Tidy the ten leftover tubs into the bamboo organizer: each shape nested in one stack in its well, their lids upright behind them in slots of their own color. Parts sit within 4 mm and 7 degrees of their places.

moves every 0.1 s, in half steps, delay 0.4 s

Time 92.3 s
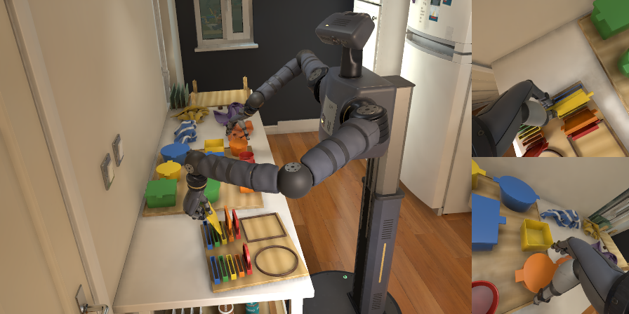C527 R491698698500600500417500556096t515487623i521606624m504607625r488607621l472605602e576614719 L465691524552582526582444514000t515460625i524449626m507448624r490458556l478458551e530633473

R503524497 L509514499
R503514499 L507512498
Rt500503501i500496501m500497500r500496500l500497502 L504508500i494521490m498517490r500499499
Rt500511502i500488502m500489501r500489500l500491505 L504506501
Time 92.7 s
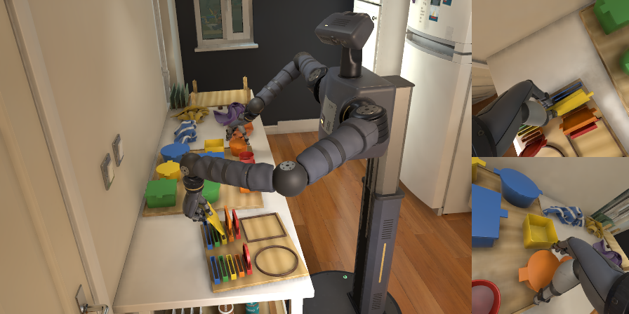C527 R491706698500600500417500556096t515487623i521606624m504607625r488607621l472605602e573617719 L465693525557578525577439516000t515460625i524449626m507448624r490458556l478458551e527634476

Ri500489501m500489500r500487500
Rt500506501i500494500m500489500r500494500l500492504
Rt501519503i500493502m500498500r500498500l500499501
Rt501539502i500484503m500495501
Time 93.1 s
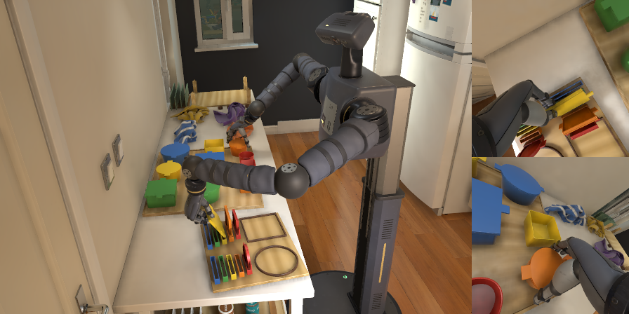C527 R491708698500600500417500556096t515488623i521604625m504605625r488605621l472603603e572618719 L466695524556578526578439516000t515460625i524449626m506448624r490458556l478458551e528635476

Rt502555497i499474503m501490501
Rt502550496i499470502m501485500 Lt506454471m499516490
Ri498468502m501482500r500491501l500501500
Rt502547496
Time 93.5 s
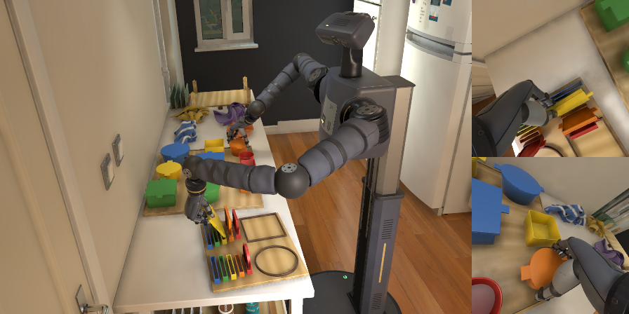C527 R491708698500600500417500556090t515494624i521599625m504599625r488596621l472595607e572618719 L466695524556578526578439516000t515460625i524449626m506448624r490457556l478458551e528635476

hold
hold
R511502481500490500500 L501502503500508500500
R524502464500482500500 L500498506500516500500
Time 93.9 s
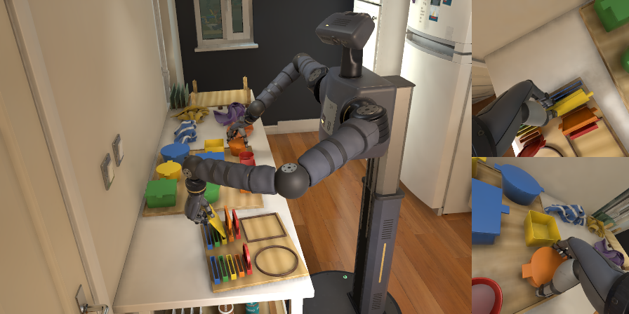C527 R491708698500600500417500556088t515498625i522601625m503601625r487595621l472595607e572618719 L466695524556578526578439516000t515460625i524449626m506448624r490457556l478458551e528635476

R530504460500480500500 L498498506498512506500
R530506464500482500500 L495498502496506516500
R527504478499490497500 L498498499496502522500
R522504493500496494500 L503498499495502526500
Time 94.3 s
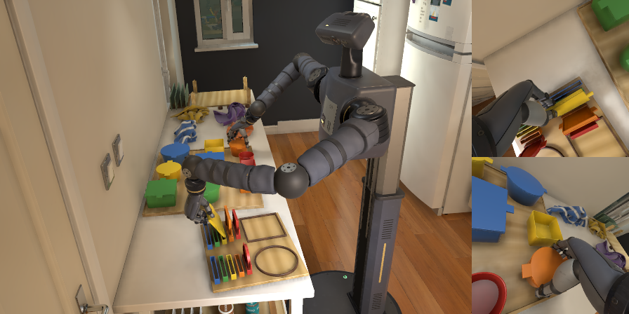C527 R492708695500600500414500552088t515498625i522601625m503601625r487595622l472595607e572618719 L466695525558578523578439513000t515460625i524448626m506448624r490457556l478458551e528635476

R511502500500500489500 L509496499495500530500
R502502501500500483500 L515496499496498533500
R501500498499500478500t500547496i498468502r502493500 L524494498496496533500e545494453
R501498498499500478500 L530494499496496533500e544492457
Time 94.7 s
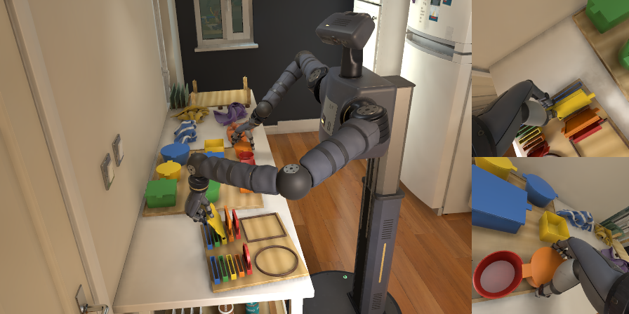C527 R498708689500600500410500543088t515498625i522601625m503601625r487595622l472595607e574616719 L466695525549585519585449511000t514460625i524448626m506448624r490457556l478458551e529635474

R500498500499502478500 L530498499495496530500
R500494500501502481500 L530502500495494526500
R498478499501500485500 L528506500493494519500
R496464499 L525508496491494514500
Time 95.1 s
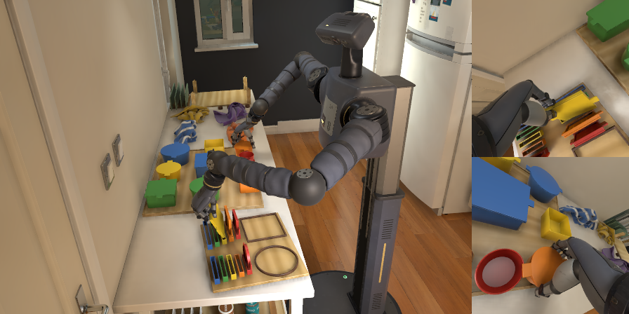C527 R498707689511599501410510542088t516498625i522601625m503601625r487595622l472595607e573616719 L469693525528595516594470514000t514460625i524448626m506448625r490457556l478458551e537634466

R494456498t499547495i498468501m502483500r501495500 L517510494488494504500
R496460499 L507506494487496495500
R497476501 L499502502484498492500
Ri498470501m501484500r501497501 L498502512481498493500
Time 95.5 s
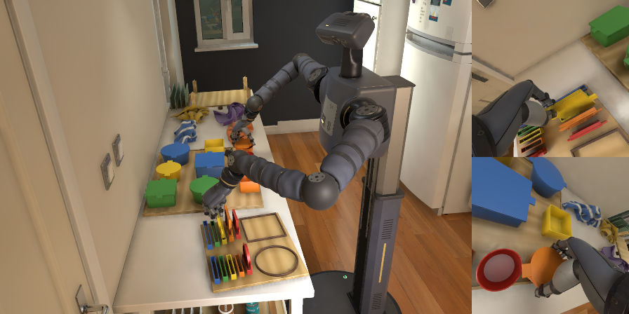C527 R498704689522598501412519542088t516497625i522601625m503600625r487595621l472595607e571618719 L474693525511599513597487518000t514460625i524448626m506448625r490457556l478458551e544634460

R500500500 L496504516479500494500
Rt503549496i497470501r501495501 L496506516480500497500
L498506512
L500506506498500499500
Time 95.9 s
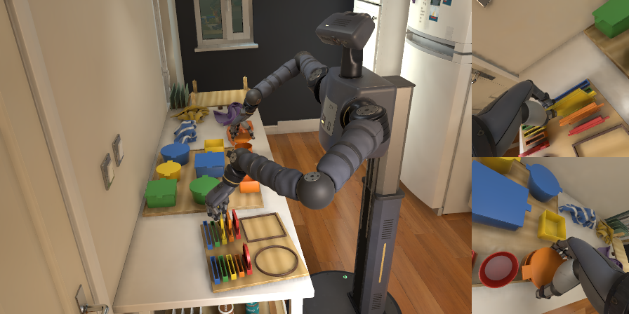C527 R498697689523597501412520543088t513496625i522599625m504600626r487594621l472595607e573616719 L476694525514599503596486522000t514460625i524448626m506447625r490457556l478458551e541635462

R501498498 L499506502504502500500
L500506500507502503500
hold
Rt504548496r501494500 L500500500502500501500
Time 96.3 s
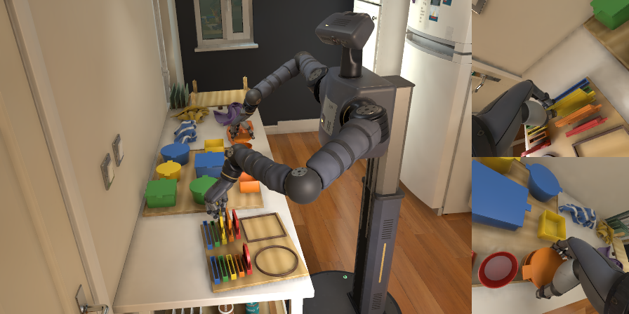C527 R498697689523597501412520543088t513497625i521599625m504600626r488595622l472595607e573616719 L475695528516598493596486524000t514460625i524448626m506447625r490457556l478458551e535635468

hold
hold
hold
R495496474497500507500 L502502501502500501500
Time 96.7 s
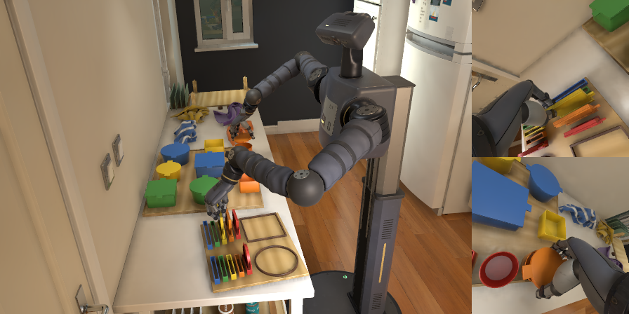C527 R498697689523597501412520542088t513497625i521599625m504600626r487595622l472595607e573616719 L476696528515599497596486524000t514460625i524448626m506448625r490457556l478458551e536636467

R485492448496500518500 L504504501503500499500
R479490424495498524500 L503506499504500495500
R477488413494498528500 L501506498502500494500t508455472i493523489
R475488405493498530500 L500506500
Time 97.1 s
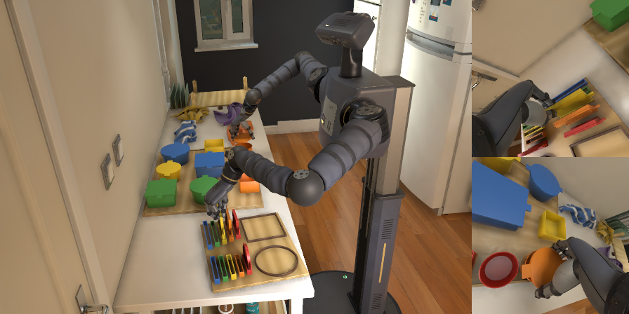C527 R498697689522598501412519543088t515496625i521599625m504599626r487594622l472595607e573616719 L475696528515599497596486524000t514460625i524448626m506448625r490457556l478458551e536636467

R474488403493498531500 L500504500t506464481i495517492m499513493
R474488403493498531500 L498502499t501487496i498506498m500505498
R475488405493498531500e440552478 Lt500501500i500499500m500499500
R474488403493498531500e434556471 L498500499t500502500i501498500m500498500
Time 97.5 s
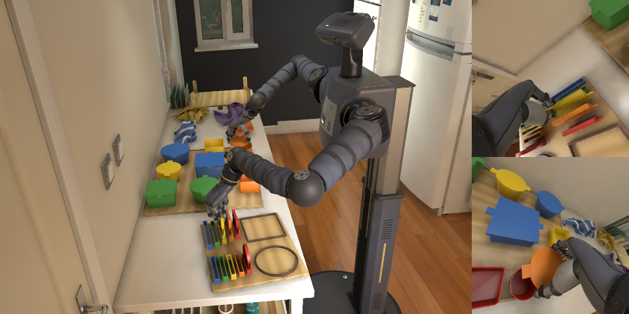C527 R492695671503600497409504541088t515496625i521599625m504599626r487594622l472595607e569620719 L476697528518598499596483524000t514460625i524448626m506448625r490457556l478458551e536636467

R472488402493498531500e431566462 L498502499t500502499i500497500m500496500
R474490405493498530500e432570453 L498502499t500503499i500496500m500496500
R475490405493498530500e435570446 L498500499t500507499i500491499m500491500r500502504l501502503
R475488405494498532500e438572438 Lt501505500i500494499m500495500r500501504l500501503
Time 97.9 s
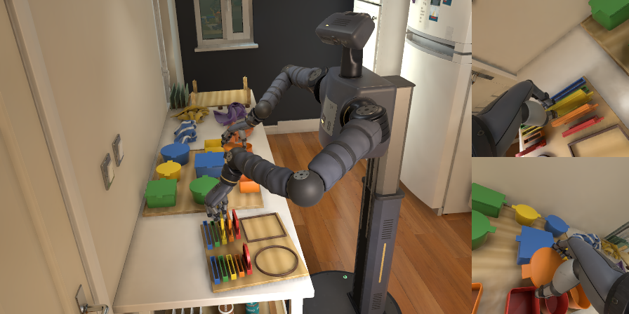C527 R486692650480598492410485540088t515496625i521599625m504599626r487594622l472595607e557630715 L476697528518598499596483524000t514462625i524447626m506446625r490457556l478458551e536636467

R474490403494498532500e440570431 L500496500m500498500r500502507l500501504
R474490403493498531500 L500494500t501500500l500501502
R474490405493498530500t501548496i498469501m502485500r502496500 L500490500t500499500r500500504l501503504
R474492405493498530500 L502484501r500500502l501501504
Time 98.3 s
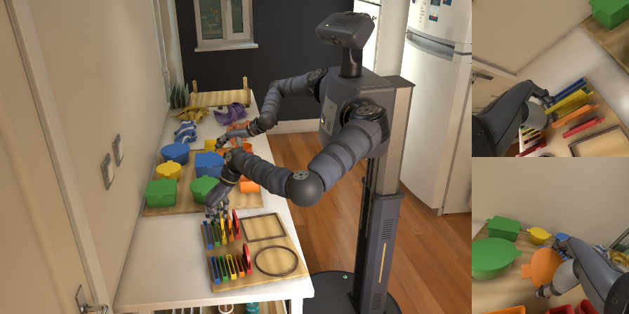C527 R479689629458590486415467540088t515496625i521599625m504599626r487594622l472595607e542645705 L475698528518598499596482524011t514467624i524441626m506440625r490458558l478459552e536636467

R474490405493498531500e461546415 L500472500r500500502
R474490405493498531500e464536414 L499456502501500498500m500500501r500500502l500500502
R474490405494496532500e468532413 L495442509501498496500t500505500i500496500m500495501r500500502l500500501
R475492407495496530500e474528416 L476436530505496491500t500508500i500492500m500491500e469468527
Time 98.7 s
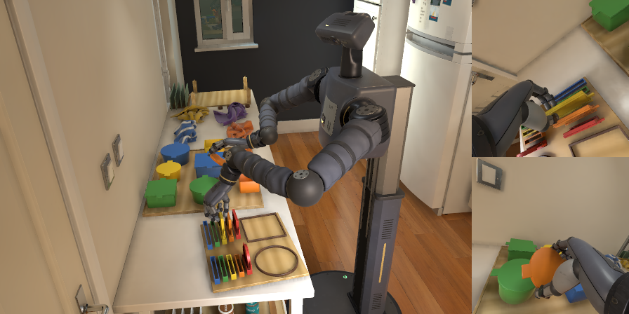C527 R473686608439577482424450541088t515496625i521599625m504599626r488594622l472595607e531660689 L475696528518598499596483524014t515468624i524439625m506439625r490459563l479461557e536636467

R476492416494498528500e479522420 L458438555510496485500m500492500e449470551
R479494437494498521500e486514435 L446440570513494481500e442474570
R486496458495498513500e493508457 L444446575514492480500e443478579
R495498479497498507500e498502478 L444446575514492480500e447476585
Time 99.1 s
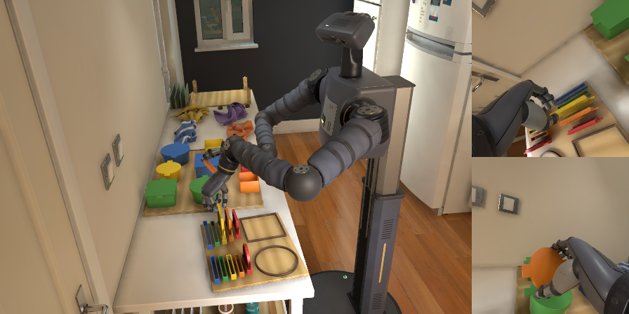C527 R467684586423560477437435542088t515496625i521599625m504599626r488594622l472595607e523669670 L474686529520598500595481525017t515470624i524437625m506437626r490460566l479461559e534632467

L447446574513494481500
R502500501500500500500 L446446572513494481500
L448450572513494481500
L462470569513494483500
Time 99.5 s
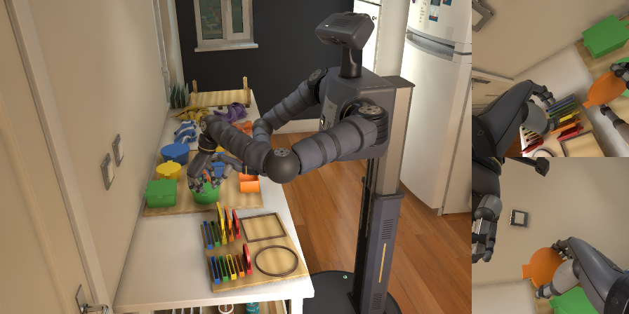C527 R462682573416548474446428544088t515496625i521599625m504599626r488594622l472595607e520672656 L463673545534593511590464526029t515475624i524431625m506431625r490460566l479461560e523626481

L478494560509494486500
L498516540505496493500
L514528520503498499500
L514522503
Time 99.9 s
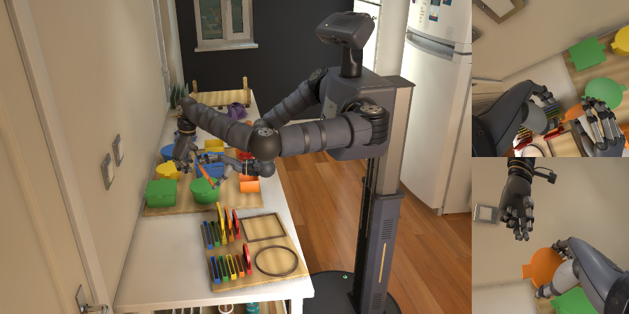C527 R462682573416547474446428544088t515496625i521599625m504599626r488594622l472595607e520672655 L452662561546586522582449525029t515475624i524431625m506431625r490460566l479461560e513620503

hold
hold
hold
hold
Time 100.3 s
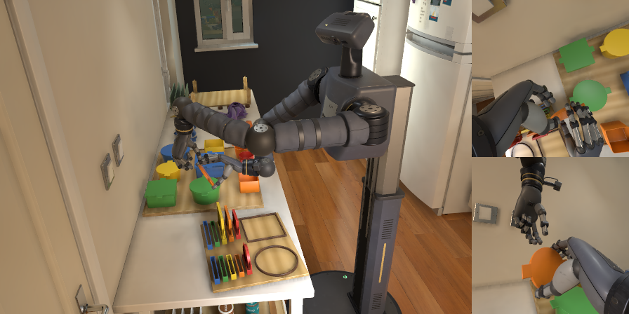C527 R462682573416547474446428544088t515496625i521599625m504599626r488594622l472595607e520672655 L453665569550583526579444525029t515475624i524431625m506431625r490460566l479461560e511622513

hold
L507512503
L515522506
L518528509
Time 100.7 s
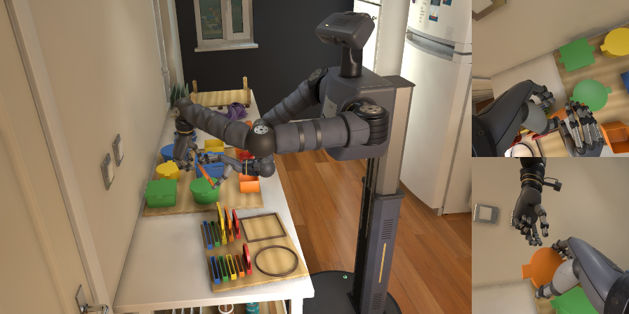C527 R462682573416547474446428544088t515496625i521599625m504599626r488594622l472595607e520672655 L453665569550583526579444525029t515475624i524431625m506431625r490460566l479461560e511622512

L518526509499498502500
L517524506
L513520505e501504492
L507512503
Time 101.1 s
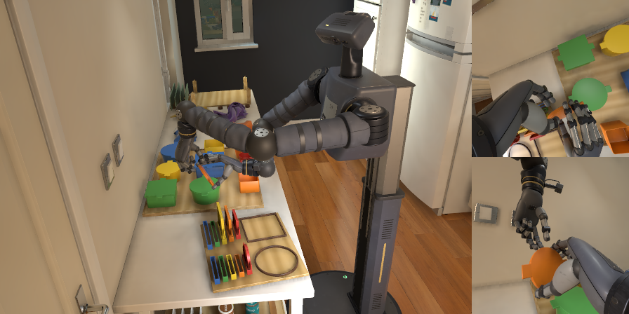C527 R462682573416547474446428544088t515496625i521599625m504599626r488594622l472595607e520672655 L455669570550583526579444525029t515475624i524431625m506431625r490460566l479461560e511624511

hold
hold
Lt500496500i500504500m500504500
Lt500495500i500505500m500505500
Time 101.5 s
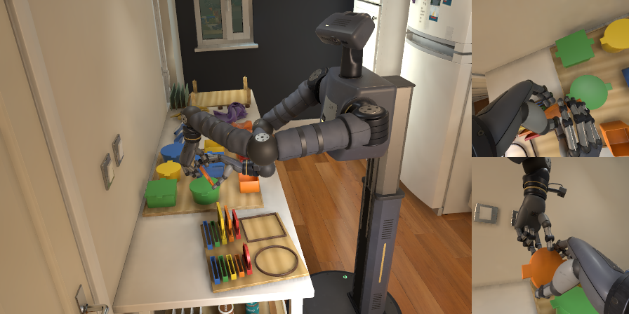C527 R463682573416547474446428544088t515496625i521599625m504599626r488594622l472595607e520672655 L458674571549583526579445526029t515475624i524431625m506431625r490460566l479461560e512627509

Lt500495500i500505500m500505500
Lt500496500i500505500m500505500
Lt500496500i500505500m500505500
Li500505500m500505500
Lt500496500i500505500m500505500
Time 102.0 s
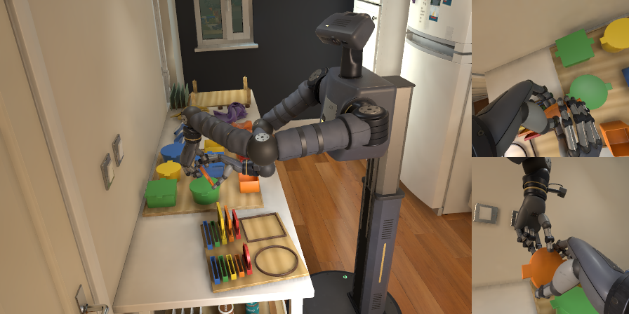C527 R462682573416547474446428544088t515496625i521599625m504599626r488594622l472595607e520673655 L458674571549583526579445526024t515473624i524434625m506434625r490460566l479461560e512627508

Lt500496500i500505500m500505500
Lt500496500i500505500m500506500
Lt500496500i500506500m500506500
Rt500547497i497468501r501495500 Lt500496500i500506500m500505500
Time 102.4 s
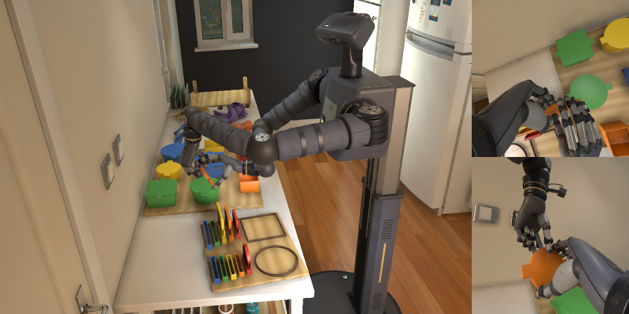C527 R462682573416547474446428544088t515496625i521599625m504599626r488594622l472595607e520673655 L458674571549583526579445526013t515468624i524440625m506440626r490460566l479461560e512627508

Lt500496500m500501499
Lt501492497i498505498m500505497
Lt503475489i496513494m499512493r500500497l500500498
Rr501496500 Lt505462478i494520489m498519489l501500497
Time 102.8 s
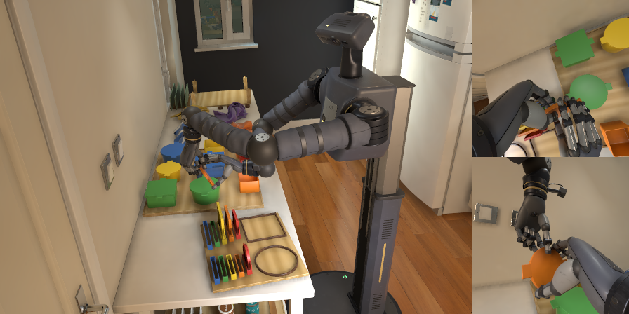C527 R462682573416547474446428544088t515496625i521599625m504599626r488594622l472595607e520673655 L458674571549583526579445526003t515463624i524446626m506446626r490460566l479461560e512627508

Lt506459475i494522488m497520487r500500497
Lt506459475i494522488m497521487r500500497l501499497
Lr500500497
Lr500500497l500500498
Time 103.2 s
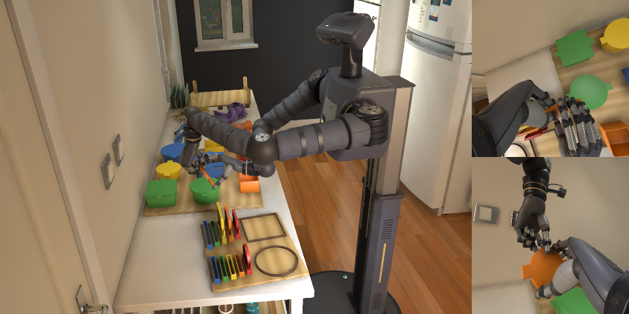C527 R463682573416547474446428544088t514496625i521599625m504599626r488594622l472595607e520673655 L458674571549583526579445526000t515462624i524448626m507448625r490460566l479461559e512627508

Lr500500497l500500498
hold
Lr500499497l500499498
hold
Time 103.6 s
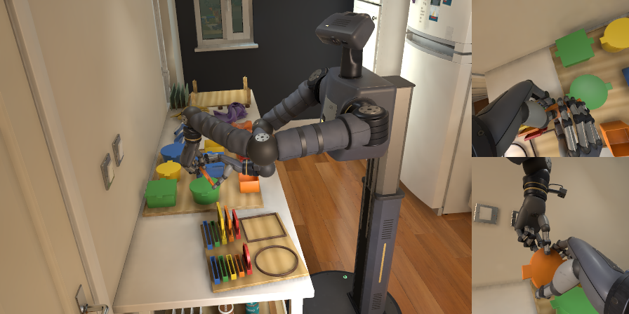C527 R463682573416547474446428544088t514496625i521599625m504599626r488594622l472595607e520673655 L458674571549583526579445526000t515460624i524449625m506449625r490460561l479460555e512627508

hold
Rt501524501i499484502m501492500r500498500 Lr499499499l500499499
Rt499500500i500499500m500499500r500500501
Rt500498500i500501500m500502500r500502500l500501499
Rt500498500i499503500m500503500r500503500l500503499 Lr500499499l500499499
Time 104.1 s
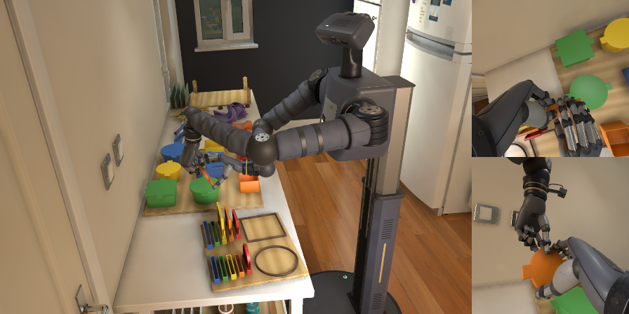C527 R462682573416547474446428544088t514496625i521599625m504599626r488594622l472595607e520673655 L458674571549583526579445526000t515460624i523449625m506449625r490459557l479459552e512627508

Rt500498500m500504500r500504500l500504498
R500500500t500494498i499506498m500508498r500509499l500509495
Rt501491497i500507497r500513498l500509495
Rt501493497i500507496
Ri500508495l500504498
Ri500504498l500501499
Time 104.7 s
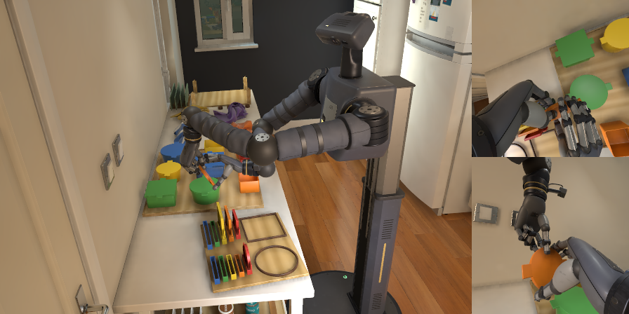C527 R462682573416547474446428544096t514492624i521604625m504603626r487598622l472599605e520673655 L458674571549583526579445526000t515460624i523449625m506449625r490457556l478458551e512627508

Ri500502499l500501499
Rl499502499
Rl499504497
hold
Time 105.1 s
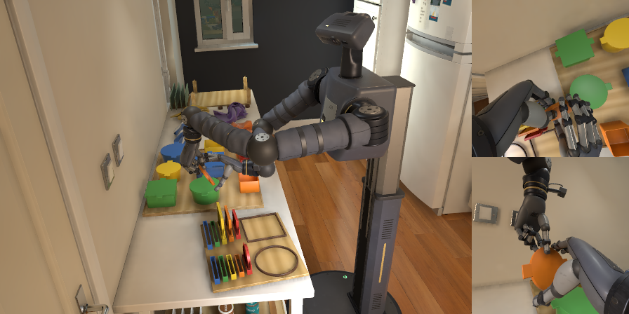C527 R462682573416547474446428544096t515484621i521608623m504610624r487610620l472607600e520673655 L458674571549583526579445526000t515460624i523449625m506449625r490457556l478458551e512627508

R511494504l500502499
R531482509l499503498
R529482526500502494500t500495497i501509495m500505497r500505497l500506496 L492500493
R501490549503504482500i501509495e502482541 L476500478500502500500
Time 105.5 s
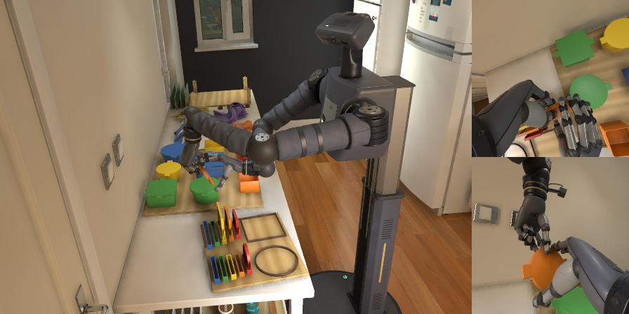C527 R462682573416547474446428544096t515484621i520607624m504610624r487610620l472607600e520673655 L458674571549583526579445526000t515460624i523449625m506449625r490457556l478458551e512627508

R467504565506506472500i501508495e497470554 L479496454
R444514569506506468500i500505496m500502499r500502499e497468554 L504492427500504500500
R436520570506506466500e500468551 L526490407500506500500m498520488
R434520567506506466500i500501498e498466544 L533488399500506500500
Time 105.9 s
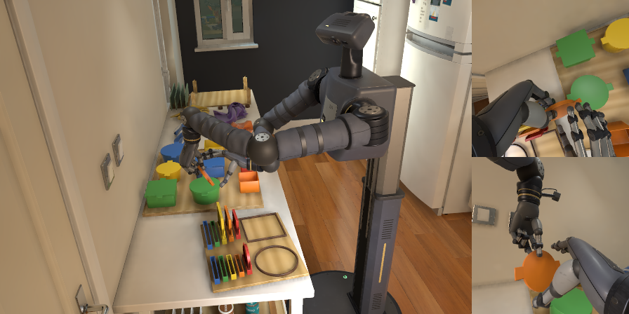C527 R467680577417551475444430544096t515482620i521609623m504612622r487612619l472611598e521673658 L457674570549583526579445526000t515460624i523449625m506449625r490457556l478458551e512627508

R434520569506508466500i500501499e495464537 L535486400500506500500
R433522571506508466500e493464530 L534488404501506498500
R430522572506508466500 L531490405501506498500
R430522572507506464500 L532490403499506497500
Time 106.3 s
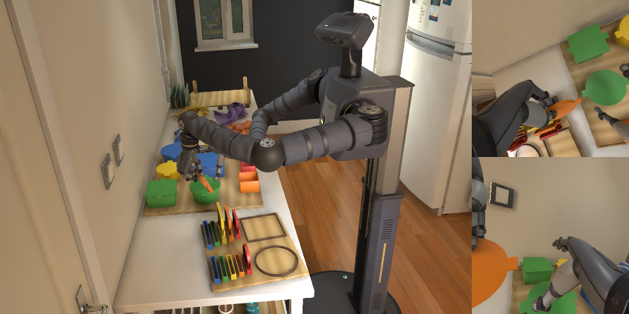C527 R455684593431570481430443544096t515479618i521614619m504615621r487615617l472611597e520666669 L458672554550583524580445523000t515460624i523449625m506449625r490457556l478458551e515627498

R432522569506506466500 L534496404499506497500
R434522569506508466500 L532506407500506500500
R434524569506508466500e476470489 L529516417500506500500
R431524570506506466500e473468481 L521520433
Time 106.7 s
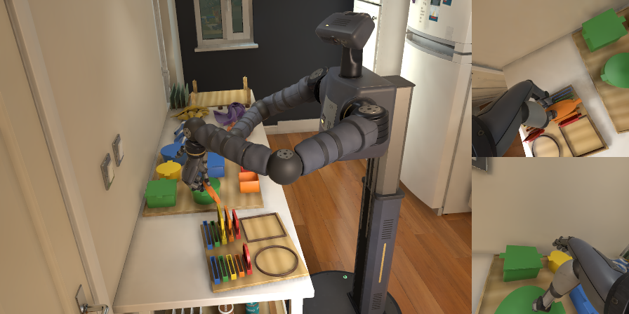C527 R441689609451586488420461546096t515479618i521614619m504615621r487615617l472611597e519658676 L465670532551583522581445520000t515460624i523449625m506449625r490457556l478458551e524626479

R431524570506506466500e469472467 L518530440501504498500
R434524567506506468500 L520540439
R446520554505506474500 L520548439
R462514539504506482500 L516550444500502500500
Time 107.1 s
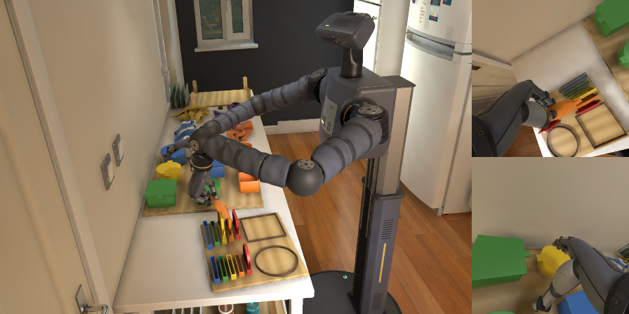C527 R427695624475597495415480549096t515479618i521614619m504615621r487615617l472611597e515652676 L472671513552583520582445516000t515460624i523449625m506449625r490457556l478458551e535628466

R476508523504504489500 L514550450
L512550455
R499500504 L512546462
L509540469
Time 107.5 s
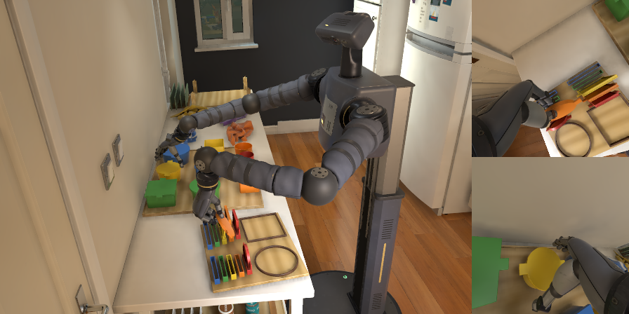C527 R414700637497600499415498552096t515479618i521614619m504615621r487615617l472611597e509647667 L476681500553583519582444515000t515460624i523449625m506449625r490457556l478458551e543631460

L506526479
L503510491
L501502498
R500500500
